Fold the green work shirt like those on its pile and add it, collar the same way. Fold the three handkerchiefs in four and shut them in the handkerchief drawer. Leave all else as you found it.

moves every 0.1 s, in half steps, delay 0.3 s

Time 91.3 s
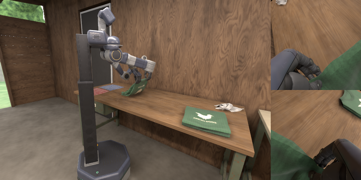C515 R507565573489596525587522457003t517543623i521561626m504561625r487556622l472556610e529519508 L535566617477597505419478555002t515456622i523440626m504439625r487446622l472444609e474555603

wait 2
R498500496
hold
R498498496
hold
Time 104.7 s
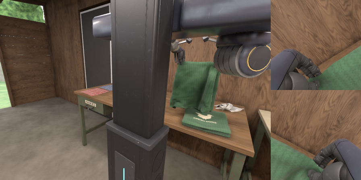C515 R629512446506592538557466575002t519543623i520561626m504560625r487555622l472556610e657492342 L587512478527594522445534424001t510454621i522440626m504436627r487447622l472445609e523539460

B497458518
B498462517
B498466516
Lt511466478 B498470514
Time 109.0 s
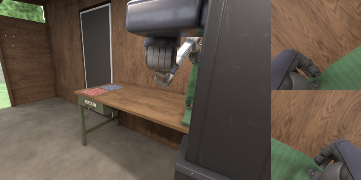C515 R665511471502590543544461581001t519545622i520562626m503559625r487554622l472555610e682494356 L619511496526592531460539417001t510454621i522440626m504435627r487447622l472445609e545531437

R521502539 L519504539504498496500
R521504537504500498500 L519504537
R521504537504500498500 L521504537504500498500
R521504535504502498500 L521504537504500498500
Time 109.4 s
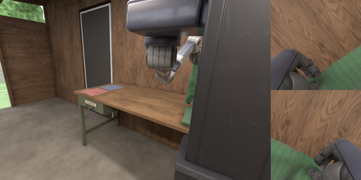C515 R670512481503589545544459580001t519545622i520562626m503559625r487554622l472555610e678495362 L624512506527590533461542418001t510454621i522440626m504435627r487447622l472445609e547528437

R521504535 L521504537504500498500
R521504535504502498500 L521504535504500498500
R519504531 L519504533504500498500
R511502518 L509502518
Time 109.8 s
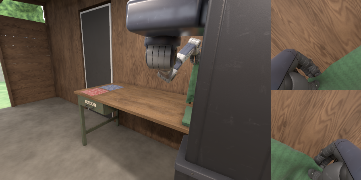C515 R675514489504589546544457579001t519545622i520562626m503559625r487554622l472555610e674497368 L628514514527590535461544419001t510453621i522440626m504435627r487447622l472445609e550524438

R504498504502500500500
L498496496
Rt502533479i499473488m502489495
Rt500527485i500477491m502491496
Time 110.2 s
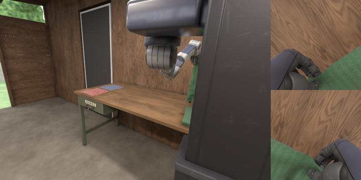C515 R678515494504588547544456578001t519545622i520562626m503559625r487554622l472555610e671497371 L631515519528589536461545420001t510453621i522440626m504435627r487447622l472445609e552521438

Rt499520490i499481493m501493497
Rt497516494i497484495m500494498r500499499
hold
Rt497516493
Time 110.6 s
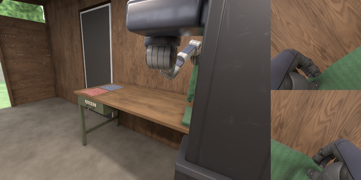C515 R678514494505588548544455578001t521544622i523561627m505560625r487554622l472555610e671497371 L631514519528589536461545420001t510453621i522440626m504435627r487447622l472445609e552521438

Rt498517492i499483494m500493497r500499500l500499500
R498498496
hold
hold
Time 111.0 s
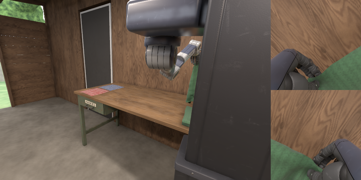C515 R678514494504588548544455578002t520543623i521561627m504559626r487553622l472555610e671497371 L631514519528589536461545420001t510453621i522440626m504435627r487447622l472445609e552521438

hold
hold
hold
hold
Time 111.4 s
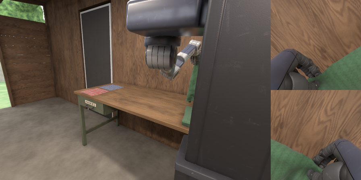C515 R678515494504588548544455578002t520543623i522561627m504559626r487553622l472554610e671498371 L631514519528589536461545420001t510453621i522440626m504435627r487447622l472445609e552521438

hold
hold
hold
hold
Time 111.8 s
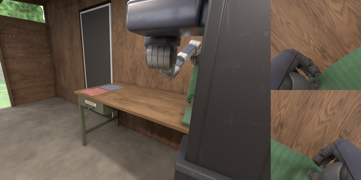C515 R678515494504588548544455578002t520543623i522561627m504559626r487553622l472554610e671498371 L631514519528589536461545420001t510453621i522440626m504435627r487447622l472445609e552521438

hold
hold
hold
hold
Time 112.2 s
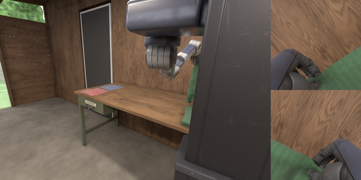C515 R678515494504588548544455578002t520543623i522561627m504559626r487553622l472554610e671498371 L631514519528589536461545420001t510453621i522440626m504435627r487447622l472445609e552521438

hold
hold
hold
hold
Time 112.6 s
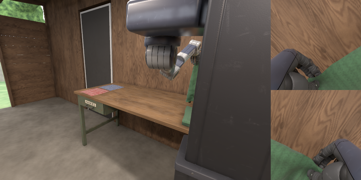C515 R678515494504588548544455578002t520543623i522561627m504559626r487553622l472554610e671498371 L631514519528589536461545420001t510453621i522440626m504435627r487447622l472445609e552521438

R496506494 L496506494
R494512490e504500494 L494514492
R494516488e506504492 L492516490
R494514488t498520491i499482493 L494514490
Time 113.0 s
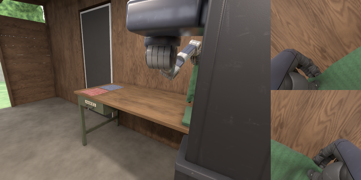C515 R678515494505588548544455578002t520543623i522561627m504559626r487553622l472554610e671498371 L631515519528589536461545420001t510453621i522440626m504435627r487447622l472445609e552522438

R494516490t498517492i499483494 L494516490
R494516488 L494516488
R494514488 L492514488
R493514486 L492512488
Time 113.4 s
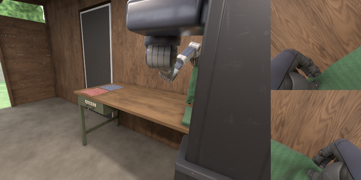C515 R677519492504588548544455578002t520543623i522561627m504559626r487553622l472554610e673499369 L630519517528589536461545420001t510453621i522440626m504435627r487447622l472445609e551525437

R491514486i498484494 L491512486
R493512484 L491512484
R493510484 L491512484
R491510482 L491510484
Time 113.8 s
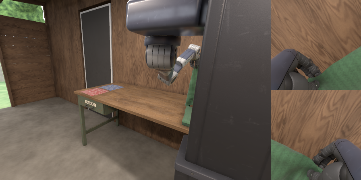C515 R675523489504588548544455578002t520543623i521561627m504559626r487553622l472554610e674501367 L629523514528589536461545420001t510453621i522440626m504435627r487447622l472445609e549529436

R489512480 L489510482
R489512480e508502488 L489510480500500498500
R489510478502500500500e508506490 L489512478
R489508478e508510488 L487512477
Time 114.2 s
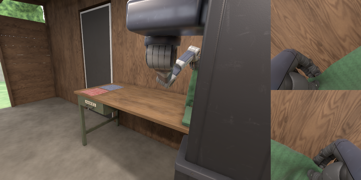C515 R673526486504588548544455578002t520543623i521561627m504559626r487553622l472554610e677504364 L627526511528589536461545420001t510453621i522440626m504435627r487447622l472445609e547534434

R487514475 L487512477502500500500
R487514473500500498500 L485514475e482522491
R485516473502500498500 L485514473502500498500e480522489
R483518471 L483518471
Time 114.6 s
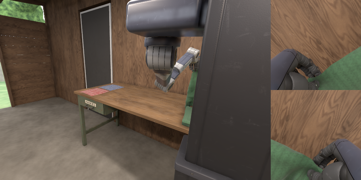C515 R671528482505587549544455577002t520543623i521561627m504559626r487553622l472554610e679505360 L625528507529588537461546420001t510453621i522440626m504435627r487447622l472445609e544540432

R483520469502500500500 L483520469502500498500
R483520469502502498500 L483522469
R483522467504502498500 L483524469504498498500
R483526467504500498500 L481524467
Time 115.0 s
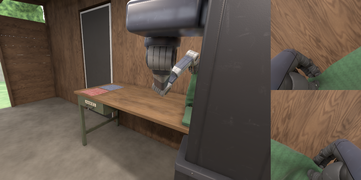C515 R668532476505586550544453577002t520543623i521561627m504559626r487553622l472554610e681509356 L622532501530587538462548421001t510453621i522440626m504435627r487447622l472445609e540546429

R481528465e507524476 L481524465504500498500
R481528465502500498500e505524478 L481526465
R481528465504502498500e501532480 L481528465504500498500
R481528465504502498500e501532478 L481530465504500498500
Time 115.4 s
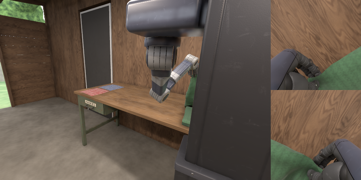C515 R664539468507585552543450575002t520543623i521561627m504559626r487553622l472554610e683515351 L618539494531586541463551422001t510453621i522440626m504435627r487447622l472445609e536554423

R481530465504500498500 L479530465504500498500
R481530465504500498500 L479530465
R481530463 L481530465502500498500
R481530463504500498500 L481530465504498498500
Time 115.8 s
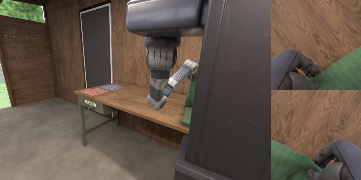C515 R661545462509583555543448573002t520543623i521561627m504559626r487553622l472554610e683523345 L614545487532584543464553423001t510453621i522440626m504435627r487447622l472445609e532561414

R481530465504500498500 L479530465504498498500
R479530465504502498500e491532476 L481530465504500498500
R481530465504502498500 L481532465504500498500
R481532465504500498500 L479532465504500496500
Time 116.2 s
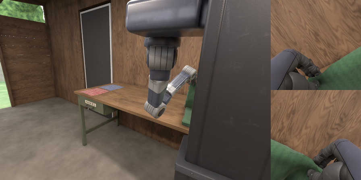C515 R657552455510582557543445572002t520543623i521561627m504559626r487553622l472554610e682532339 L610552480532583546465555424001t509453621i522440626m504435627r487447622l472445609e528568403

R481532465504500498500 L479532465504500496500
R481532465504502498500 L481532465504500498500
R481534465506502498500e483536467 L481534465506500498500
R481534465506500498500 L481534465506500496500
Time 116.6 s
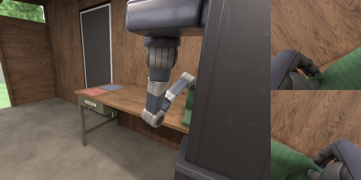C515 R653559447511580559543442570002t520543623i521561627m504559626r487553622l472554610e679540332 L606559473534581548466559426001t509453621i522440626m504435627r487447622l472445609e524573389

R479534465506500496500 L479534465506498496500
R479534463506502496500 L479534465506498496500
R481534463506502496500 L481534465506500496500
R481534465506502496500e479522465 L479534465506500496500
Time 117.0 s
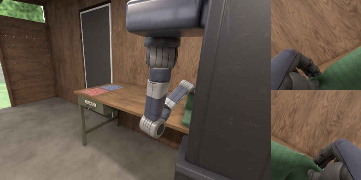C515 R649566440513577563542438566002t520543623i521561627m504559626r487553622l472554610e674548324 L602566465536578552468562429001t509453621i522440626m504435627r487447622l472445609e522575372

R481536465506502498500t498517493 L479536465506498496500
R481536465506502498500 L479536465508498496500
R481536465506502496500 L479536465508500496500
R483532467506500496500 L481534467506500496500
